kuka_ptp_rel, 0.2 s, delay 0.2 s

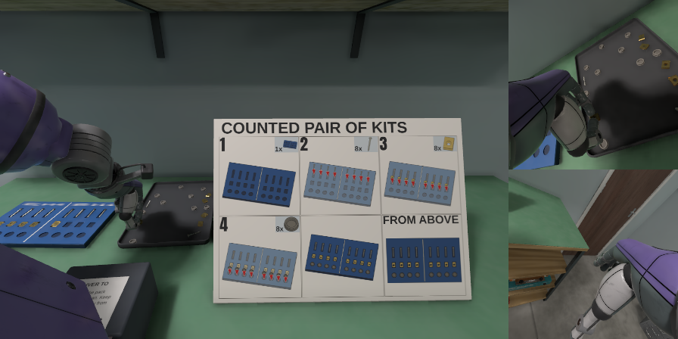R joints -52 63 134 130 106 -79 19, 332 -398 239, 17 0 -98, 98 0 17, 96, tips 15 -12 123, 21 106 124, 4 106 125, -13 107 122. L joints 62 134 -60 127 67 -39 89, 307 541 29, -4 -7 -100, -53 -85 8, 0, tips 18 -35 106, 18 -57 108, 7 -44 65, -10 -41 58. Torso joints 258. Base. Head 45 27. Camera 194 65 370, 63 63 -45, 71 -71 0

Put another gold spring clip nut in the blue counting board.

R: PTP_REL {A1 0.05, A2 0.03, A3 0.29, A4 -0.08, A5 0.16, A6 -0.22, A7 0.00}
L: PTP_REL {A1 1.06, A2 1.61, A3 -3.98, A4 -3.82, A5 15.45, A6 7.91, A7 -25.54}
L: GRIP(0.5)
SET_torso({t1 -1.0})
